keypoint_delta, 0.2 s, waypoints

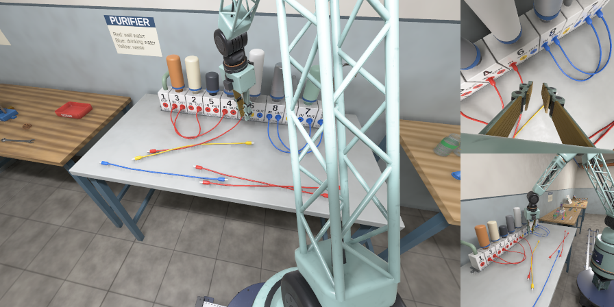R 68 524 792, 20 97 17, 61 1 -79, 27. Base. Head -24 45. Camera 651, 0 70 71, 100 0 0

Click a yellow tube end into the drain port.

R498501481522501490501500478 B500500500
